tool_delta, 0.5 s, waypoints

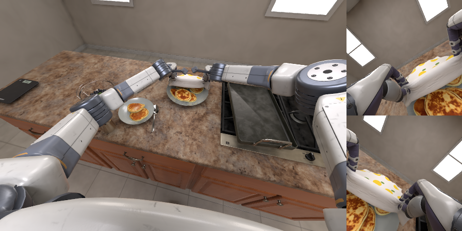R 185 479 644, -6 96 29, 16 -28 95, 0, tips 16 36 125, 22 52 126, 2 51 125, -12 47 122, -28 49 110. L 7 480 674, 15 94 30, -15 32 -93, 3, tips 16 -36 125, 21 -55 127, 5 -55 126, -12 -47 121, -28 -49 109. Base. Head 9 52. Camera 1506, 0 78 62, 100 0 0

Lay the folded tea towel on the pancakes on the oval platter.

R496446529521500502499t503533484i497478489m503492495r500500500l500501500 L497555527474500497497t503465483i498522490m500511494r500500500l500500500 B500500500
